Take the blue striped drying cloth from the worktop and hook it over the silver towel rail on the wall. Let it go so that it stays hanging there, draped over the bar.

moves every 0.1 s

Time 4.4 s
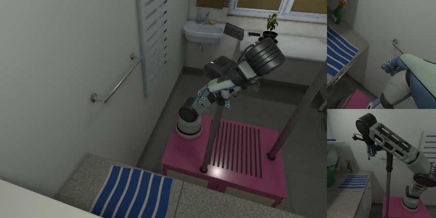C542 R544610378500600499405500531081t513490603i518589604m503590605r489590602l476588586e603626449

Rt500501500i500499500m500499500r500499500l500499500
R500497498500497500500t500509501i500491501m500491500r500491500l500493504
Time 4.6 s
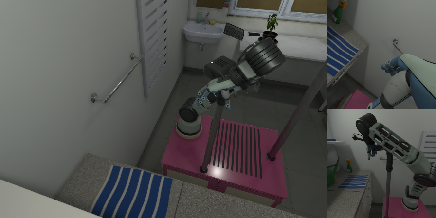C542 R544610378500600499405500530081t513490603i518588605m503589605r489589602l477587586e603626449

R498492494500493500500t500511501i500487501m500488500r500488500l500492504
R496487489500489500500t500513501i500487501m500488500r500488500
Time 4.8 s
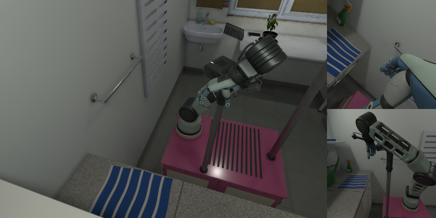C542 R544608376500600499403500526072t513497604i518581605m503582605r489582602l476583589e602625449

R495484485500485500500t500506500i500495500m500495500r500495500l501493503
R493482484500482500500t500505500i500496500m500495500r500495500l500497501
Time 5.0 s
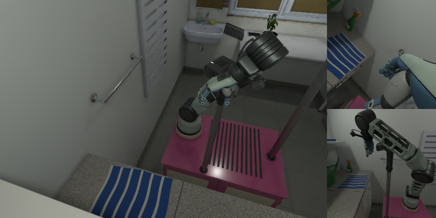C542 R542604372500600500401500512060t513503605i518575606m503577605r490577602l477578591e598623448

R491481485500481500500t500505500m500498500l500496502
R488482486500481500500t501516500i500492500m500495500
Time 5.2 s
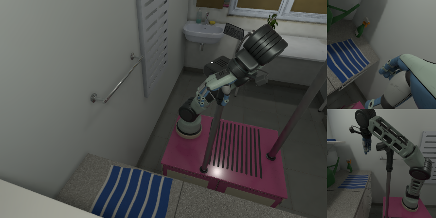C542 R540600369500600500400500498055t513506605i518573605m503575605r490574602l477575592e593621448

R485484488500481500500t500505500i500498500m500499500
R480485491500481499500t500497500i500501500m500499500
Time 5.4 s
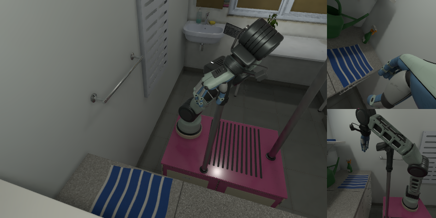C542 R537597367500600500401500487045t513513605i518569606m503573605r490574602l477575592e588619448

R475486495500481499500
R467489499500481500500
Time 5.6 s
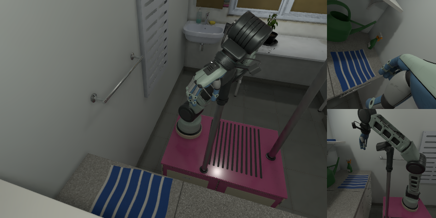C542 R532594366500600501404500473052t513508605i518572606m503573605r490574602l477575592e582617449

R459492503499482500500
R452495509499484500500
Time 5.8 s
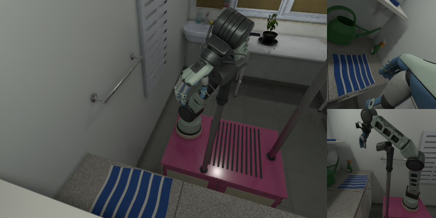C542 R521592367500600500410500457055t513506605i518573606m503573605r490574602l477575592e577614452

R449498514500486500500e471485523
R444502518500487500500
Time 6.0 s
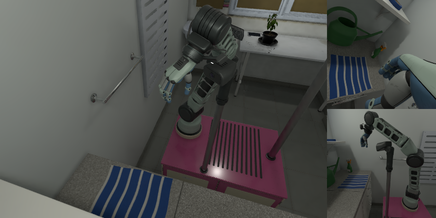C542 R512592369500600501413500450055t513506605i518573606m503573605r490574602l477575592e571611456

R449502516499487500500
R450507515499486500500
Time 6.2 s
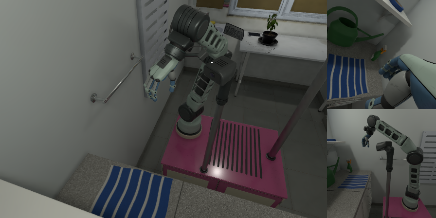C542 R497593374500600500420500440055t513506605i518573606m503573605r490574602l477575592e564608461

R451514514500485500500
R457525510500484500500
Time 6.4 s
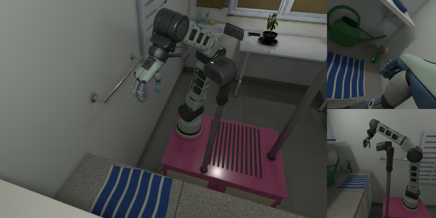C542 R489596376500600501426500433055t513506605i518573606m503573605r490574602l477575592e558606466

R464535505500483500500
R475543501499483500500
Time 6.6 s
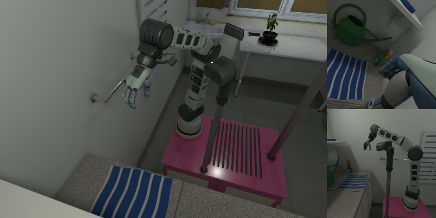C542 R481604377500600501435501424055t513506605i518573606m503573605r490574602l477575592e553605471

R484549497499484500500e469495536
R492552493500485500500e469497530
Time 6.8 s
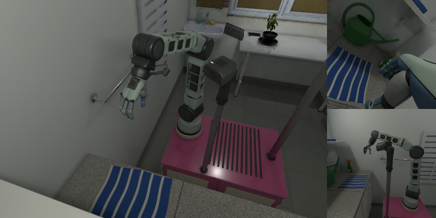C542 R477615377500600500445500416055t513506605i518573606m503573605r490574602l477575592e547604479

R496553492500486500500e480499518
R497553492500486500500e498500503
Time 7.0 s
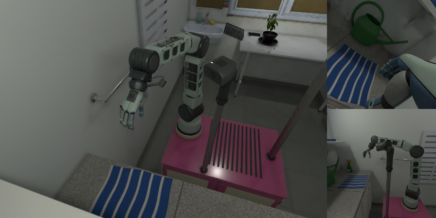C542 R475630374500600500457501410055t513506605i518573606m503573605r490574602l477575592e542604483

R499554490500484500500e514501484
R498553491500486500500e519502475
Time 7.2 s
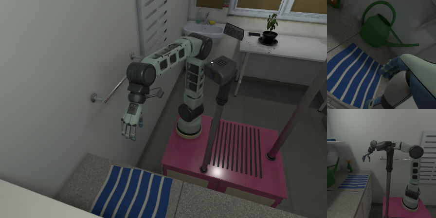C542 R475639373500600501465501406055t513506605i518573606m503573605r490574602l477575592e545604480

R498553492499490500500e516503474
R497554493499494500500e511504477
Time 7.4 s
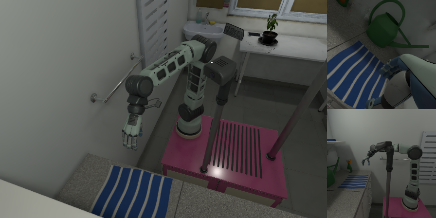C542 R475650371500600500473500404055t513506605i518573606m503573605r490574602l477575592e549604474

R498554493500497500500e507504478
R499552493
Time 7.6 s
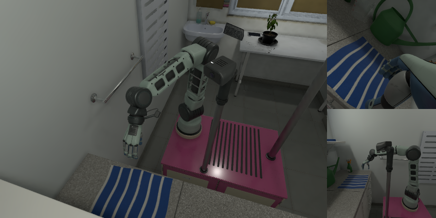C542 R474665369500600500476500403055t513506605i518573606m503573605r490574602l477575592e550605469

R499549494
R499541495
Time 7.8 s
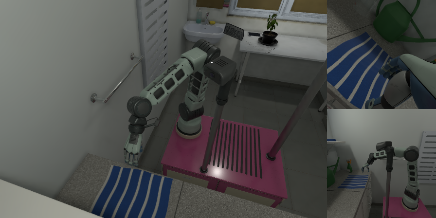C542 R473676368500600500476501403055t513506605i518573606m503573605r490574602l477575592e551606464

R500528497
R501516498
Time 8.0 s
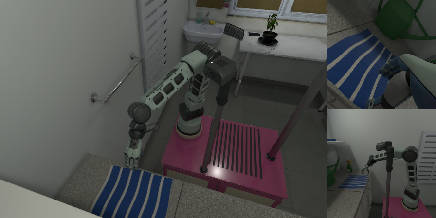C542 R473681367500600500476500403055t513506605i518573606m503573605r490574602l477575592e552607461

hold
hold
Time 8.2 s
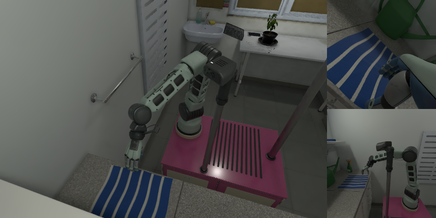C542 R473682367500600500476500403055t513506605i518573606m503573605r490574602l477575592e552607460

hold
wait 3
R501498500
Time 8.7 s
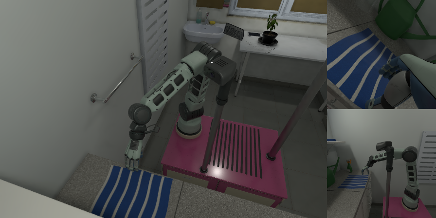C542 R473682367500600500476500403055t513506605i518573606m503573605r490574602l477575592e552607460

hold
hold
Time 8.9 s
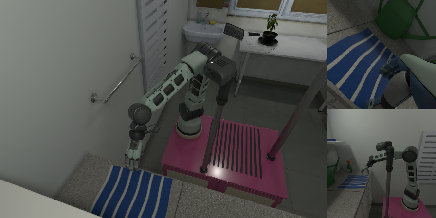C542 R473681367500600500476500403055t513506605i518573606m503573605r490574602l477575592e552607460

R501501500
R500510494
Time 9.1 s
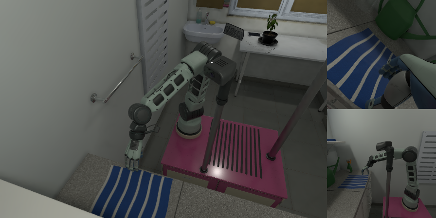C542 R473682366500600500476500403055t513506605i518573606m503573605r490574602l477575592e552607460

R499520488
R498528484499501500500
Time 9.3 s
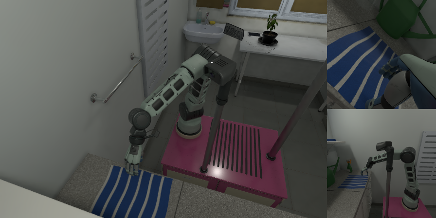C542 R473686364500600500476500403055t513506605i518573606m503573605r490574602l477575592e552609455

R498532485
R500531490
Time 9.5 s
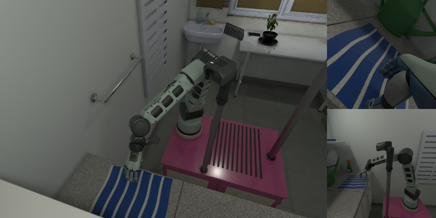C542 R472695360500600500475500403055t513506605i518573606m503573605r490574602l477575592e552611449

R501527496
R501519500
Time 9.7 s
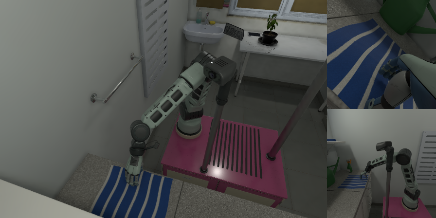C542 R472699360500600500475500403055t513506605i518573606m503573605r490574602l477575592e551612446

R501513500500500500500e495502496
R500510501
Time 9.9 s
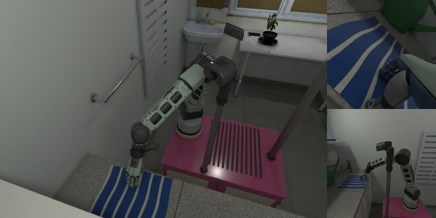C542 R472702360500600500475500403055t513506605i518573606m503573605r490574602l477575592e551613445

R501509500
R501505500
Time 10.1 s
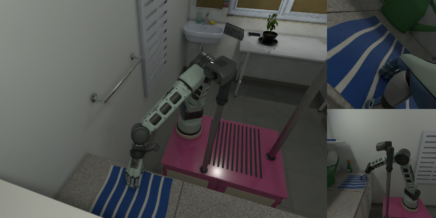C542 R472704359500600499475499403055t513505605i518572605m504573605r490574602l477575592e550613444

Ri500501500
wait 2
Rt500504500i500495500m500495501r500495500l500495500
hold
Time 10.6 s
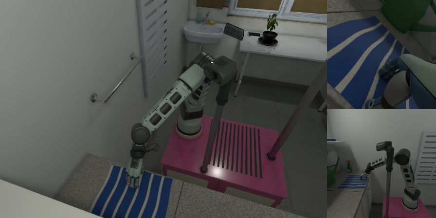C542 R472704359500600499475499403053t513506605i518571605m504572605r490571602l477572592e550613444

Rm500495500r500495500l500496500
Rt500505500i500495500m500495500r500495500l500496500
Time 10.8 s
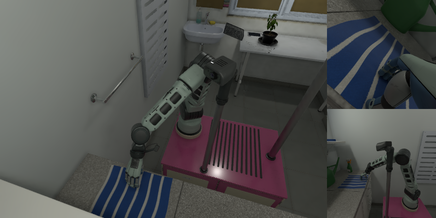C542 R472704359500600499475499403050t513507605i518569605m504569605r490569602l477570592e550613444

Ri500495500m500495500r500495500l500495500
Rt500505500m500495500r500495500
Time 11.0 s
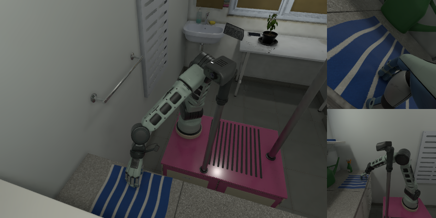C542 R472704359500600499475499403046t512508605i518568605m504567605r490565602l477566592e550613444

Rt500505500i500495500m500495500r500495500l500496500
Rt500505500i500495500m500495500r500495500l500496500
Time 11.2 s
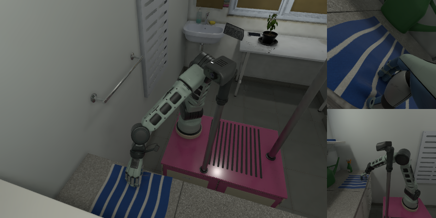C542 R472704359500600499475499403043t512510604i518566605m504564605r490562602l477564592e550613444

Rt500505500i500495500r500495500l500495500
Rt500505500i500495500m500496500r500495500l500496500
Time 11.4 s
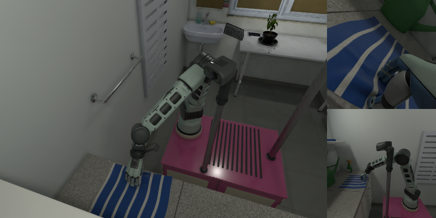C542 R472704359500600499475499403039t512511604i518564605m504562605r490559602l477561592e550613444

Rt500505500i500495500m500496500r500495500l500495500
Rt500505500i500495500m500496500r500495500l500495500
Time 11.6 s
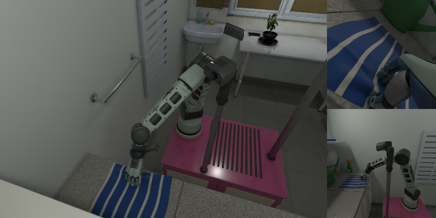C542 R472704359500600499475499403036t512513605i518562605m504560605r490556602l477559592e550613444

Rt500506500i500495500m500496500r500495500l500495500
Ri500495500m500496500r500495500l500494500
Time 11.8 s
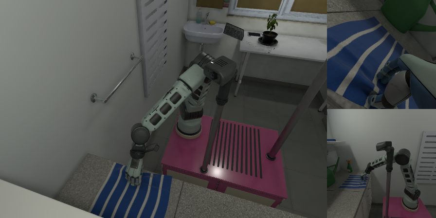C542 R472704359500600499475499403033t512514605i518560605m504559605r490554602l477556592e550613444

Rt501506500i500495500m500496500r500495500l500494500
Rt501506500i500496500m500496500r500495500l500494500
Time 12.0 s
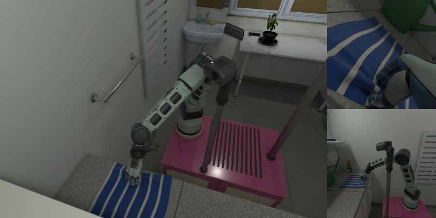C542 R472704359500600499475499403027t512516605i518557605m504556605r490550602l476552592e550613444

Rt501506500i500496500m500496500r500495500l500494500
Rt501507500i500496500m500496500r500494500l500494500
